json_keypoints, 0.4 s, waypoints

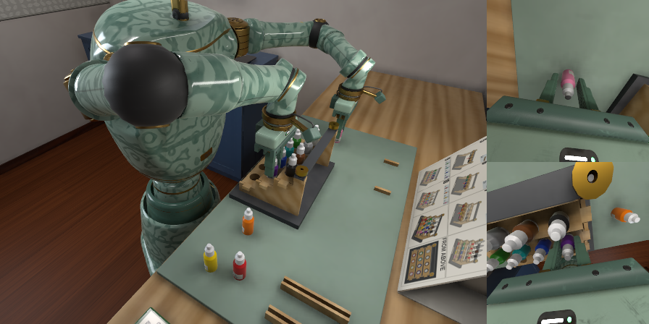R 420 -67 927, 0 0 -100, 0 -100 0, 24. L 488 277 871, -1 0 -100, 1 -100 0, 36. Base. Camera 621 -536 1347, -40 67 -63, 85 53 2
{"right": {"points": [420.0, -67.5, 1047.0, 419.6, -45.3, 927.0, 419.5, -89.5, 927.0]}, "left": {"points": [488.8, 276.9, 990.7, 488.5, 248.7, 870.7, 487.8, 304.8, 870.6]}, "base": [0.0, 0.0, 0.000]}

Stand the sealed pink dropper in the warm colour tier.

{"right": {"points": [419.6, -67.4, 1041.7, 419.2, -37.6, 921.8, 419.2, -97.0, 921.7]}, "left": {"points": [488.6, 276.2, 991.1, 488.2, 255.5, 871.2, 487.7, 296.6, 871.1]}, "base": [0.2, 0.0, 0.000]}
